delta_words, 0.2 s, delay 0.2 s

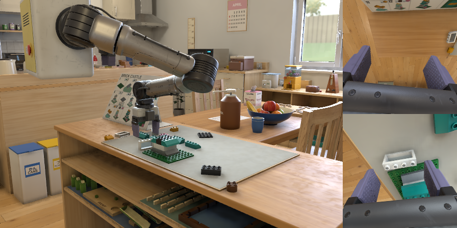R -105 333 1281, 0 100 0, 84 0 55, 78. L -346 80 1808, 0 100 0, 50 0 -87, 94. Base. Camera 413, 0 20 98, 100 1 0

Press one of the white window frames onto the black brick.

R left 1 down 11 away 1 ccw 1 L right 0 B500500500
